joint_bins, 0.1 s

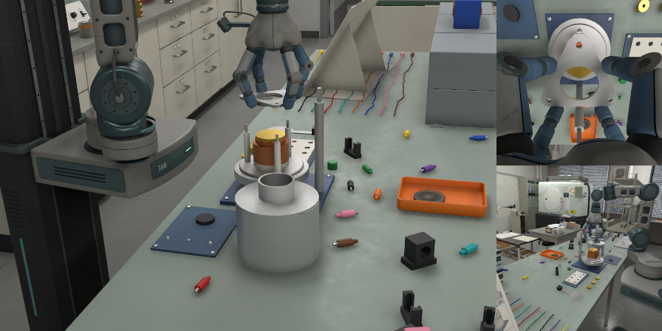R joints 46 -76 -8 111 2 76 -25, 428 18 206, 0 -1 -100, 60 80 0, 78, tips 0 -51 157, 51 0 158, 0 47 157, -47 0 157. Torso joints 575. Base. Camera 904 -1099 567, -40 83 -39, 91 42 -4

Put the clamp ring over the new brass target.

128 127 130 134 128 120 129 101 128 128 128 128 128 128 128 128 128 128 128 128 128 128 128 128
